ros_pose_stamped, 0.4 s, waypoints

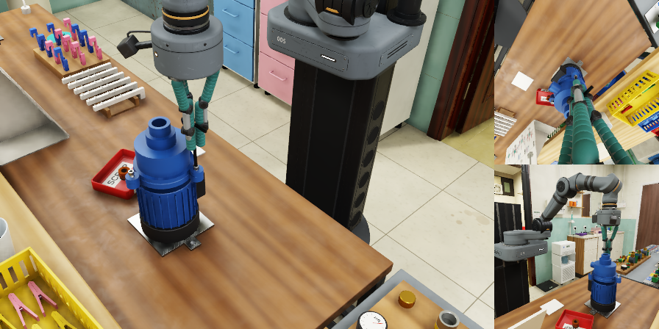R 594 135 221, 1 0 -100, 24 97 0, 4. Base. Camera 1048 639 732, -58 -50 -64, -66 75 1
pose: {position: {x: 0.5937, y: 0.1351, z: 0.2207}, orientation: {x: 0.120, y: 0.993, z: 0.002, w: 0.003}}
gripper: {position: 0.0039}
base: {forward: 0.0000, left: 0.0000, turn_left: 0.000}

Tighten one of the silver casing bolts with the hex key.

pose: {position: {x: 0.5926, y: 0.1356, z: 0.2272}, orientation: {x: -0.035, y: 0.999, z: 0.004, w: 0.002}}
gripper: {position: 0.0000}
base: {forward: 0.0000, left: -0.0001, turn_left: 0.000}
